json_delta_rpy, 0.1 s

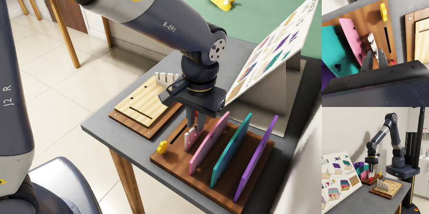R 460 29 84, 0 0 -100, -33 94 0, 17. Camera 201 -254 516, 36 62 -70, 83 -55 -6

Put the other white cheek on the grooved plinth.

{"arm": {"position": {"x": 0.6, "y": -0.3, "z": -8.0}}}
